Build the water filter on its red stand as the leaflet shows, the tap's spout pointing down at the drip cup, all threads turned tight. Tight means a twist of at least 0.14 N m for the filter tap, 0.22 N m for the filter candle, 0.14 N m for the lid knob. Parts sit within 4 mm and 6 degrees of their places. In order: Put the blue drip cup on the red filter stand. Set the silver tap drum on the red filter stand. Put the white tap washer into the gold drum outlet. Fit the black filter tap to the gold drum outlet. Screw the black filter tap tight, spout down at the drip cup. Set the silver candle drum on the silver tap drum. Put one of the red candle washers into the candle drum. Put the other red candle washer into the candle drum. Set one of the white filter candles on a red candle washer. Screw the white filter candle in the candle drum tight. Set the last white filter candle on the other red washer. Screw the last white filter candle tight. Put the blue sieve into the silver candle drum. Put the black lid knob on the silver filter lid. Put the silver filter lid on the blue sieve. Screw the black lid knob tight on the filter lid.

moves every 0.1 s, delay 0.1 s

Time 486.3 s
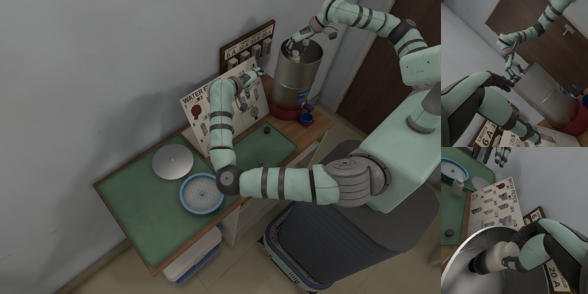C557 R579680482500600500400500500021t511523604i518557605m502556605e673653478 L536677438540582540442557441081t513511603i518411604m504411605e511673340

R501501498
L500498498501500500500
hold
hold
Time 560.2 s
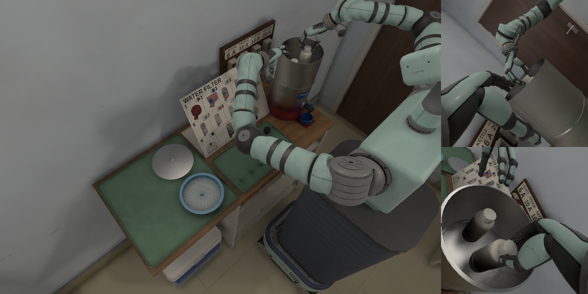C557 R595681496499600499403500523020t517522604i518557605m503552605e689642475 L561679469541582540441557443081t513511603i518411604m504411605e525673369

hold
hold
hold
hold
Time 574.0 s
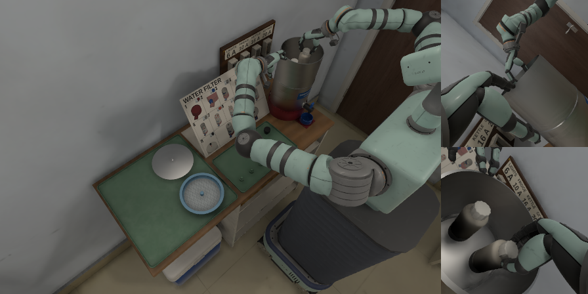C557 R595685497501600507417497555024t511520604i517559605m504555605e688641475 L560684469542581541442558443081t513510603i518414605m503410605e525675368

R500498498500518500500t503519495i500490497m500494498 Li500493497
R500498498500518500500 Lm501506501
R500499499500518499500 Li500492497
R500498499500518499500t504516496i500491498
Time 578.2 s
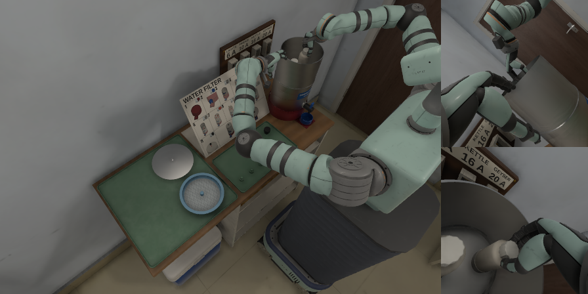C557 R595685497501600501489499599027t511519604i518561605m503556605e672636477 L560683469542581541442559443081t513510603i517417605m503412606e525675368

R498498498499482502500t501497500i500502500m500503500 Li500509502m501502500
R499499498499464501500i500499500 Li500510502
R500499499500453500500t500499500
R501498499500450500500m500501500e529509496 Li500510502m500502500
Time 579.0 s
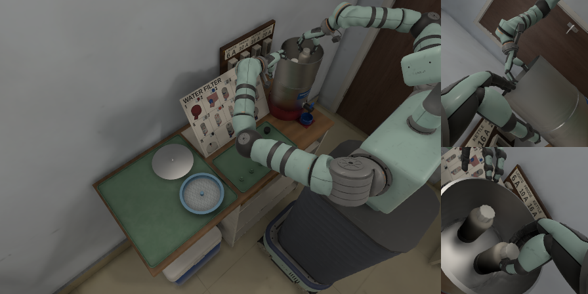C557 R594685496501600500402501522033t512516604i518562605m503562605e688644476 L560683469542581541442559443081t513510603i517417606m504412605e525675368

R499498499500463501500 Lm500499500
R499498499500484501500
R500499498500496500500
R501499498
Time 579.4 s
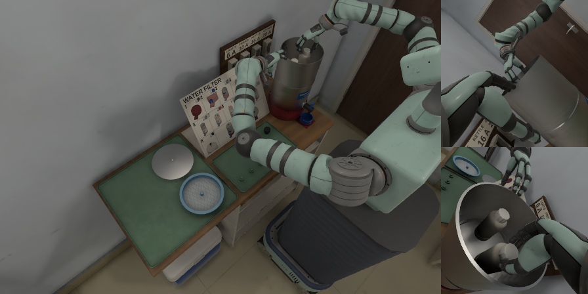C557 R594685496500600499401500488033t513516604i518562605m503562605e685648477 L560683469542581541442559443081t513510603i517416606m504411605e525675368

Li501510502
hold
Lm499499500
hold
R500499499 Li500509501
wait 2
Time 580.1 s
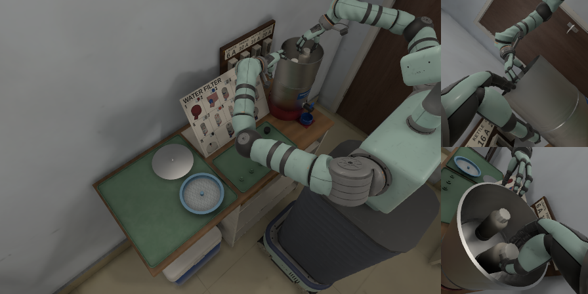C557 R594685496500600499401500488033t513516604i518562605m503562605e685648477 L560683469542581541442559443081t513510603i518416606m503411605e525675368

hold
Lm501499500
Li501510502
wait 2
R500499499501479500500t500503500i500498500m501497500
R500498499501460500500t500505500i500495500m501495500
R499498499500465500500
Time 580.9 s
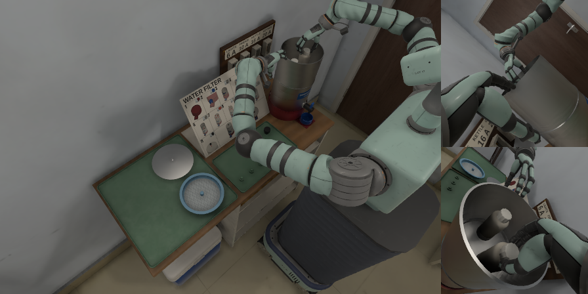C557 R594685496500600500405500467031t513517604i518561605m503561605e680650478 L560683469542581541442558443081t513510603i518416606m504410605e525675368

R499498498500477500500t500502500i500499500m500501500
Rt500506499i500499500m500501500 Li500510502
R500498498500503500500t500511497i500496498m500499499
R500499499500522499500t500514497i500494498m500497499
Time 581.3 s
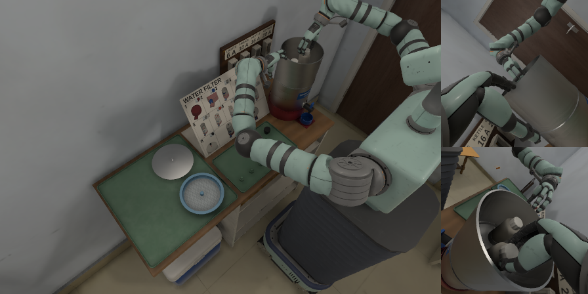C557 R594685496500600500418500443028t514518605i518558605m504559605e676651478 L560683469542581541442559443081t513510603i518416606m504410605e525675368

R499499499500538499500t500515497i500493499m500495499
R499498498500545500500i500494499
R499498498501545501500t502513497 Li500509501
R498499499501545501500
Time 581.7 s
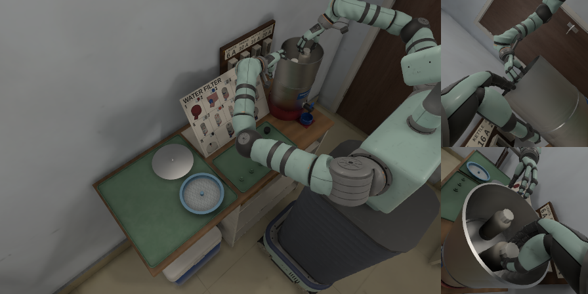C557 R594685496501600500400501495023t512520604i518556605m504557605e687646476 L561683469542581541442559443081t513510603i517417606m504410605e525675368

R498499499500545500500
R499499499500545500500t504513497m500498499 Lm500501500
R499499499500545500500
R499499499500546500500t504512497
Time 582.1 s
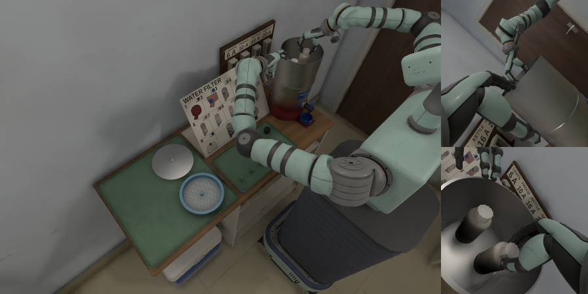C557 R594685496500600500420501560023t512521604i518556605m504557605e686640476 L560683469542581541442559443081t513510603i517417605m504410605e525675368

R499499500500546500500m500497499
R499499500501546499500t504512497 Li501509502
R500499499501542499500t504513497i499493498
R499498499501526499500
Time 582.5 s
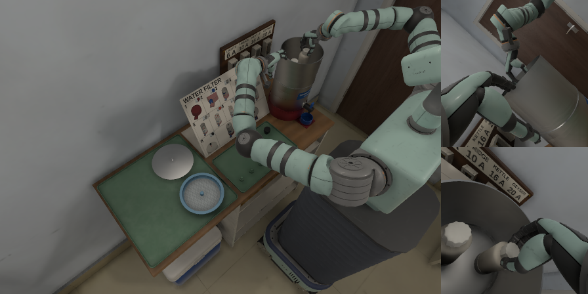C557 R594685496499600499476501597023t512521604i518557605m503557605e673636477 L560683469542581541442559443081t513510603i517416606m504410605e525675368

Rt504513497 Li501510502
Rm500496499
R501498499
Rt504510498i499494499m500497499
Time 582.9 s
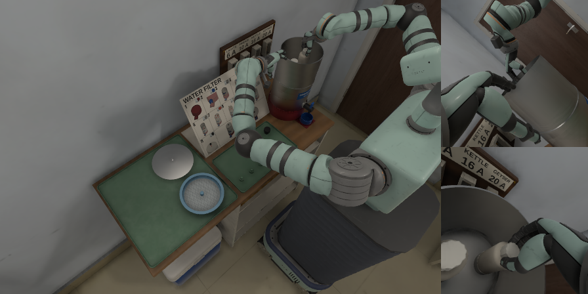C557 R594685496500600500491500600023t513521604i518557605m503558605e671635477 L560683469542581541442559443081t513510603i518417606m504411605e525675368

R500498499500497500500t501504499i500497499m500499499
R500498499500492500500t499500500i501500500m500501500
R500499499500478500500t499499500i500501500m500501500 Li500509501
R500499498500461500500t499498500i500502500m500502500e527510499
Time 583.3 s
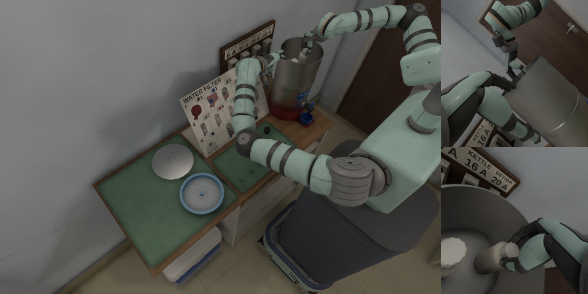C557 R594685496500600500481500598025t513520604i518558605m503558605e675637477 L560683469542581541442559443081t513510603i518416606m504411605e525675368

R501499498500452500500t500498500i500502500m500503500
R501498499500450500500t500497500i500503500m500503500 Li500510502
R501499499500450500500t500497500i500502500
R500499500500450500500 Lm500499500
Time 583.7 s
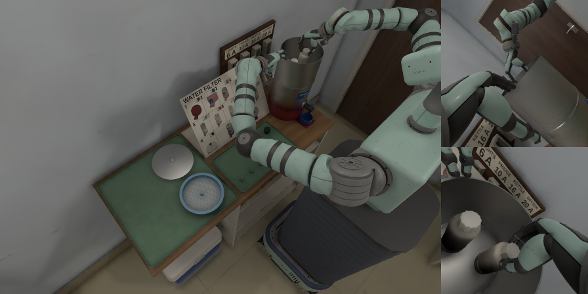C557 R594685496501600500421501561031t513518604i518561605m503561605e687641476 L560683469542581541442559443081t513510603i517416605m504411605e525675368

R500499500499451500500i500501500
R500498499499452501500
R500498498500467501500i500501500
R500499499500487501500
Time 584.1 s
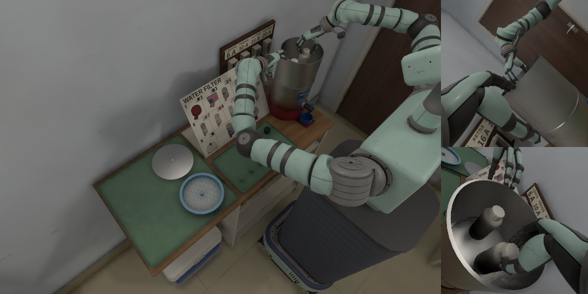C557 R594685496500600500400500495033t512516604i518562605m503562605e685647476 L560683469542581541442559443081t513510603i518416606m504410605e525675368

hold
hold
hold
hold
hold
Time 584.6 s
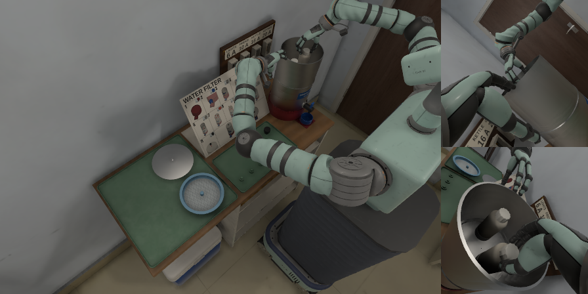C557 R594685496500600500401500489033t512516604i518562605m503562605e685647477 L560683469542581541442559443081t513510603i518416606m504410605e525675368

hold
R500499498501478499500t500501500
R500498498501459499500t500505500i500496500m501496500
R500499499500464500500
R500499498500477501500t500502500i500496500m500496500
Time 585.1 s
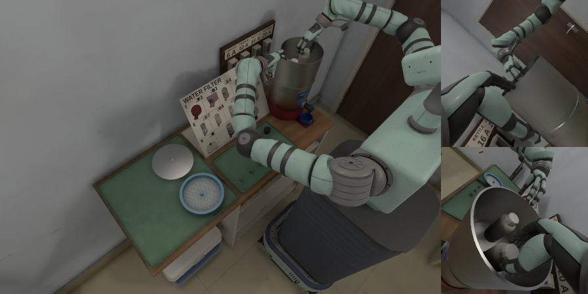C557 R594685496500600500414500449029t513518605i518560605m504559605e677651478 L560683469542581541442559443081t513510603i518416606m504410605e525675368

R500498498500491500500t500502499i500501500m500501500
R500498498500504499500t500506499i500499500m500501500
R500499499500522499500t500512498i500496499m500499500 Li499510502
R499499499500537500500t501514497i499493498m500497499
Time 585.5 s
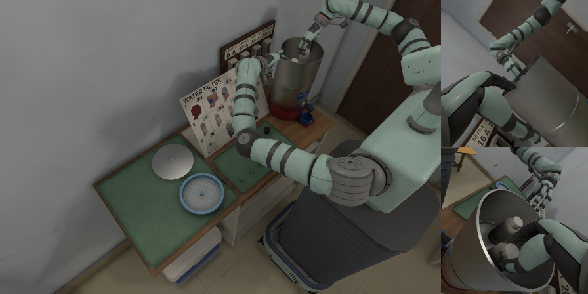C557 R594685496501600500411501455027t513519604i518558605m504559605e678650478 L560683469542581541442559443081t513510603i518417606m504410605e525675368

R499498498500544501500t501513497
R499498498500546501500t502514497i499494499m500496499 Li500509501
R498498499500546500500
R498498499500545500500t503513497i500493499 Li501508501
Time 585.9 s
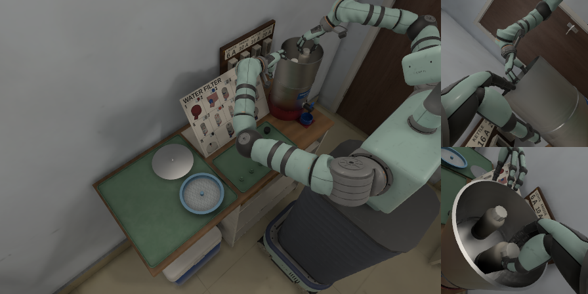C557 R594685496501600500402501521024t511521604i517557605m503558605e688644476 L561683469542581541442559443081t513510603i517417606m504410605e525675368

R499499499501545500500 Lm500501500
R499499499501546500500
R499498499500546500500
R499499499500545500500 Li500510502
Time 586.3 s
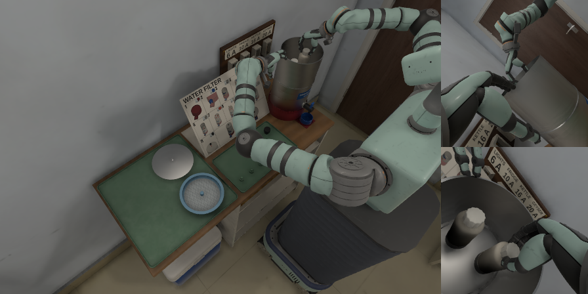C557 R594685496501600499438501578023t511521604i518557605m503558605e683639476 L560683469542581541442559443081t513510603i518416605m504410605e525675368

R500499499501546500500
R500498499501543500500e464484500
R500498499501526499500
R500498499501509499500t504511497
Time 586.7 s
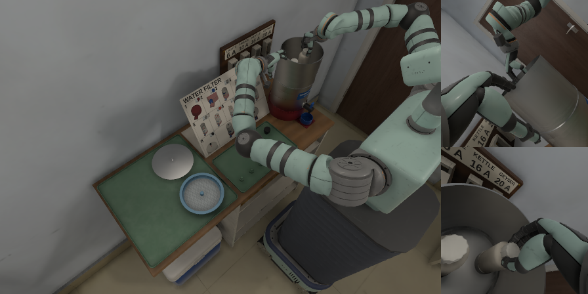C557 R594685496500600499490501599023t511522604i518557605m503558605e671634476 L560683469542581541442559443081t513510603i518416606m504410605e525676368

hold
Rt504507499i499495499m500497499
Rt503506499i499496499
R500498499500497500500t500503500i500498500m500499500
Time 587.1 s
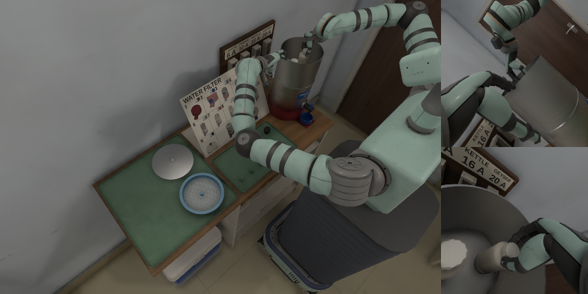C557 R594685496500600500491500600024t513521604i518558605m503558605e671633476 L560683469542581541442559443081t513510603i517417606m504411605e525675368

R500498499500492500500t499500500i501500500m500501500
R500499498500478500500t499499500i500501500
R500499498499461500500t499499500i500502500m500502500 Li500509501
R501499499499452500500t500498500i500502500m500503500
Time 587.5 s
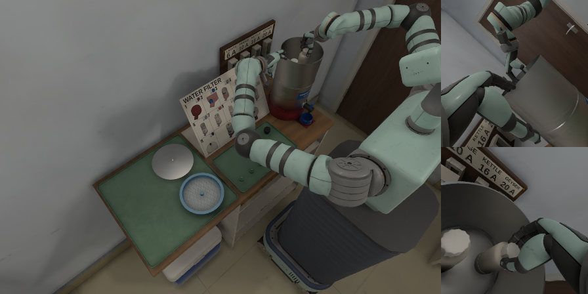C557 R594685496501600499458501591027t512520605i518559605m503560605e679637476 L560683469542581541442559443081t513510603i517416606m504411605e525675368

R501499499500450500500t500497500i500503500m500503500
R501498499500450501500t500497500
R500498499500451501500m500501500 Lm500499500
R500499499500451501500t501498500i500501500 Li501509502
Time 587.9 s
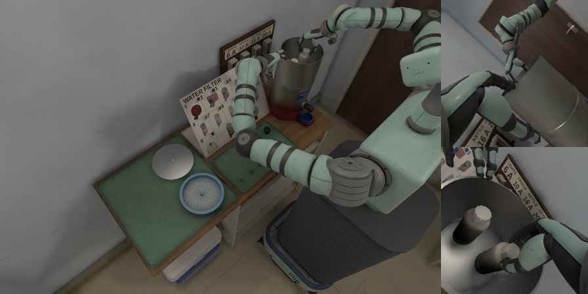C557 R594685496501600500407501537032t512517605i518562605m503563605e688642475 L560683469542581541442559443081t513510603i517417605m504411605e525675368

R500499499500451500500
R500498499500467501500
R500499499500487501500 Li501510502
hold
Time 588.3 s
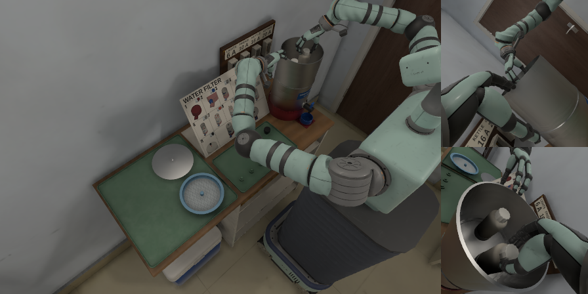C557 R594685496500600500401500489034t513516605i518562605m503563605e685646476 L560683469542581541442559443081t513510603i518416606m504410605e525675368

hold
hold
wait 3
Li500510501
R500498499500495500500t500504500i500496500m500497500
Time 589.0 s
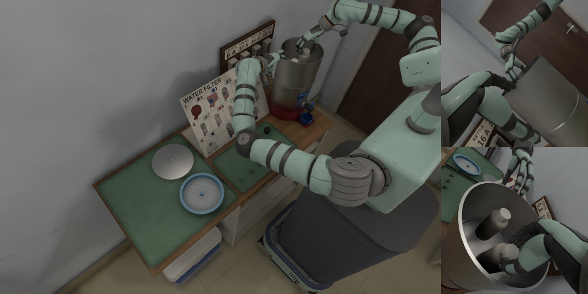C557 R594685496500600500401500489034t513516605i518562605m503563605e686646477 L560683469542581541442559443081t513510603i518416606m504410605e525675368

R500498499500477499500t500506500i500494500m500495500
R501499499500462499500m500495500
R500499499499466500500t500502500i500499500m501500500 Lm500501500
R499498499500478501500t500506498i500498499m500500499
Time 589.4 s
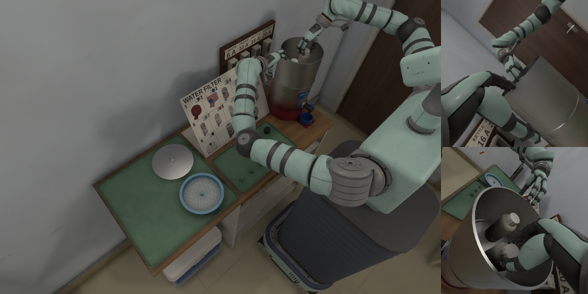C557 R594685496500600500414500449026t514519605i518557606m503558605e677650478 L560683469542581541442559443081t513510603i517417605m504410605e525675368

Rt499511497i499495498m500499499 Li500510502
R499499498500505500500t499513497i499494498m500497499 Li500510502
R499499498500524499500t499514496i500493498m500496499
R499498499500539499500t500514497 Li500509502
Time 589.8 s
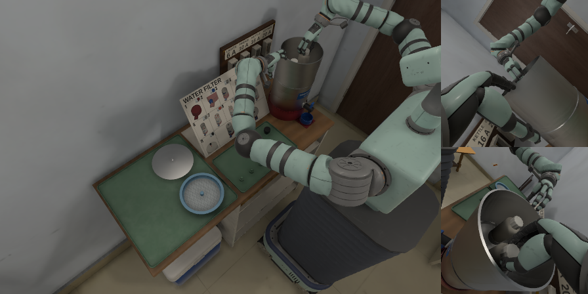C557 R594685496501600500410501456023t513521604i518556604m503558604e679650478 L560683469542581541442559443081t513510603i517417606m504411605e525675368

R499498499500544500500
R499499499500545501500t502513497e518481495
R499499499500545501500i499493499 Li501509501
R499499499500545500500
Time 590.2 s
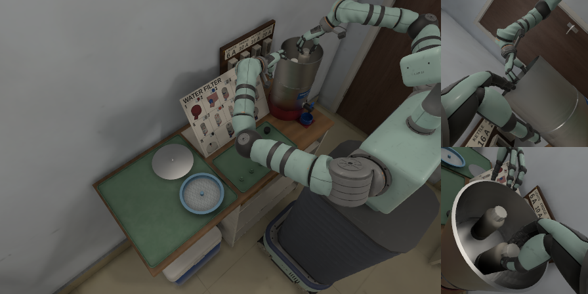C557 R594685496501600500403501523023t513522604i518556605m503558605e688642475 L560683469542581541442559443081t513510603i517417606m504410605e525675368

R500499500500545500500
R500499500500546500500
R500499500500545500500t503511497
R501499500500545500500t503510498i499493498
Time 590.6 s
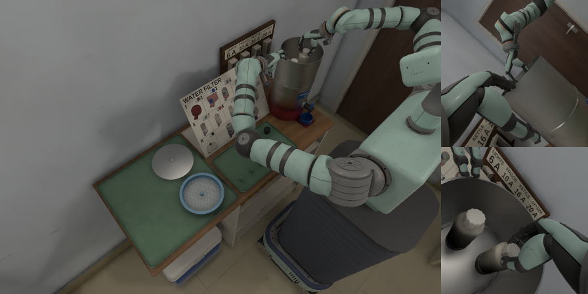C557 R594685496500600499439501579023t513522604i518556605m503559605e683637476 L560683469542581541442559443081t513510603i518416605m504410605e525675368

R501499500500546499500t503509498 Li500510502
R501499499501542499500t502508498
R501498499501525499500i499493498
hold
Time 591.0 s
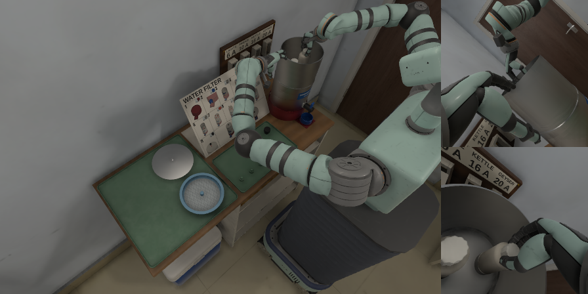C557 R594685496500600500491500600023t515522604i518556605m503558605e671633476 L560683469542581541442559443081t513510603i518416605m504410605e525675368

Rt501509498
hold
Rt500508498i500494498m500497499 Lm500499500
R501499499500497500500t500503500i500498500m500499500
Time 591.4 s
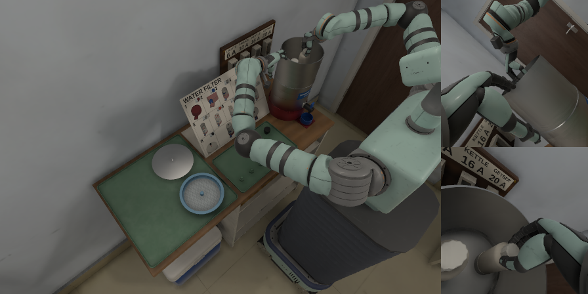C557 R594685496500600500491500600023t515522604i518556605m503558605e671633476 L560683469542581541442558443081t513510603i518416605m504411605e525675368

R501499498500491500500t500499500i500501500m500501500
R501499498499475500500t500499500
R500499498499459500500t500498500i500502500m500502500
R500499499500452500500t500497500i500502500m500502500
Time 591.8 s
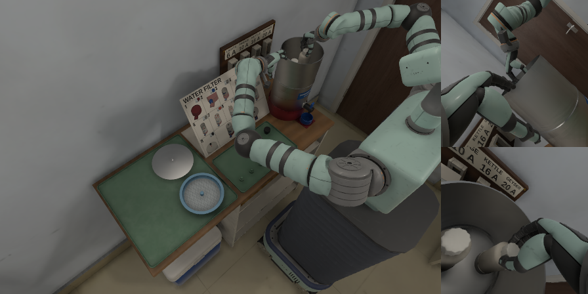C557 R594686496501600499456501590026t515520605i518559605m503560605e679637476 L560683469542581541442558443081t513510603i518416605m504410605e525675368

R500498499500450501500t500497500i500503500m500504500
R500498498500450501500t499497500i500503500m500502500 Li500510502
R500498499500451501500 Lm500501500
R500498500500451500500t498498500
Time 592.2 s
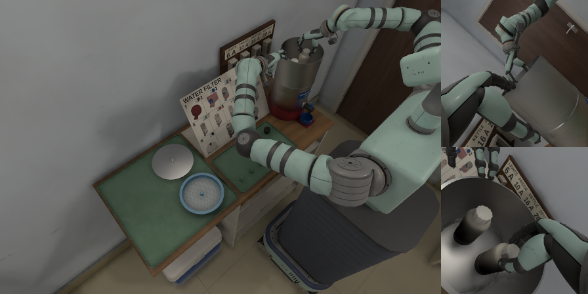C557 R594686496501600500407501535032t515517605i518562605m503563605e688642475 L561683469542581541442558443081t513510603i517416606m504410605e525675368

R500499499500452501500
R500499499500469501500
R500498499500489501500
hold
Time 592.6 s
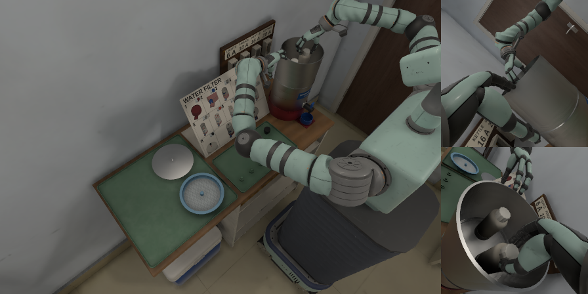C557 R594685496500600500401500490034t513516605i518562605m503563605e686646476 L560683469542581541442559443081t513510603i518416606m504410605e525675368

hold
R500500499500479499500t500502500i500499500
R500500499500459499500t500505500i500495500m500496500
R499499499500463500500t500505500
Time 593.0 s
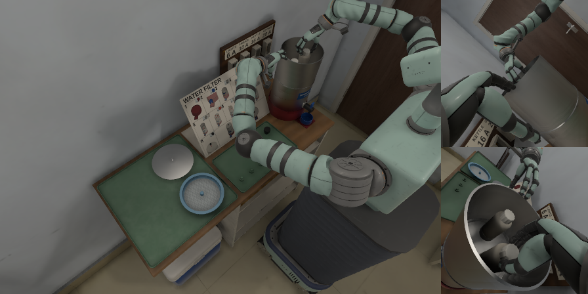C557 R594686496501600500408500460031t513517605i518561605m503562605e680649478 L561683469542581541442558443081t513510603i517416606m504411605e525675368

R499498498500477500500t499500500i500496500m500496500
R500498498t499502499m500501500
R500498499501503500500t499507499i500497499m501500500
R499499499501522499500t499513497i500494498m501499499e514492498
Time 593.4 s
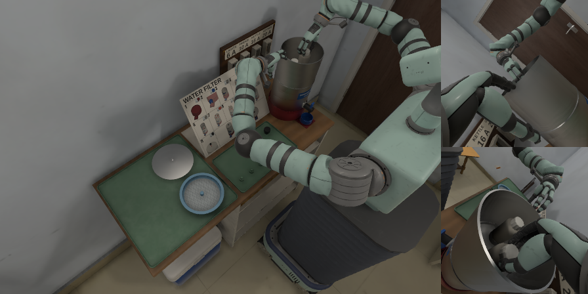C557 R594686496500600500417500444028t514517605i518557605m503560605e676650478 L560683469542581541442559443081t513510603i518416606m504411605e525675368

R499499499500538499500t500515497i500493498m500497499
R500498498500544500500
R499498498500545501500t502514497i499493498m500497500 Li500508501
R498499499500545501500t503513497i499492498 Li500508501
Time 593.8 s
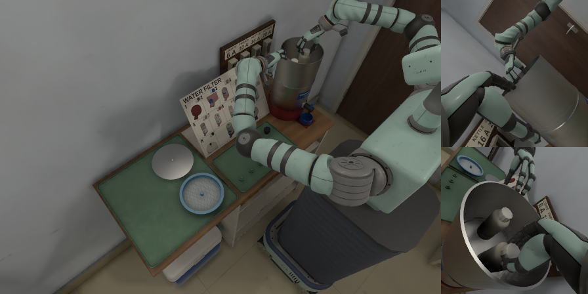C557 R594686496501600500400501504023t511520604i518556605m503558604e687644476 L561683469542581541442559443081t513510603i517417606m504411605e525675368

R499499499500545500500t504513497
R499498499500545500500m500497499
R499499499501545500500t505513497i499491498
R500499499501545500500 Li500510502
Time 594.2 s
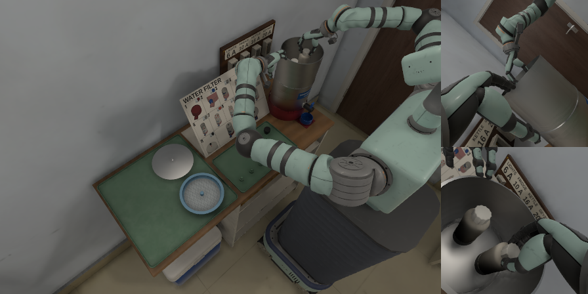C557 R594686496500600499425501567023t511521604i518556605m503558605e686638475 L560683469542581541442559443081t513510603i518416605m504411605e525675368

R500499499500545499500
R500499499500546499500
R500498499501543499500 Lm500499500
R500498499501526499500t504511497i500491497
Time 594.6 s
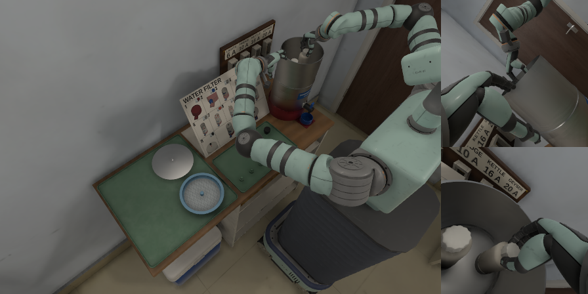C557 R594686496499600499484501599023t513522604i517557605m503558605e673634476 L560683469542581541442559443081t513510603i518416606m504411605e525675368

R500498499501509499500t503510498
hold
Rt503511497i499490497 Lm500501500
Rt503510498i499491498
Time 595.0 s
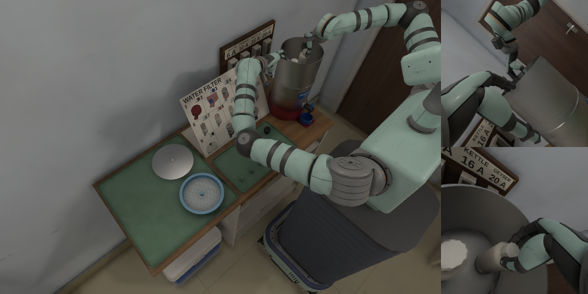C557 R594686496499600500491500600023t513521604i518557605m503558605e671633476 L560683469542581541442559443081t513510603i518416606m504410605e525675368

R500498498500497499500t501504499i500496499m500499499
R500498498500492499500t500499500i500501500m500501500
R500499498499477500500i500501500m500501500
R500499498499461500500t500498500i500501500m500502500e530509499
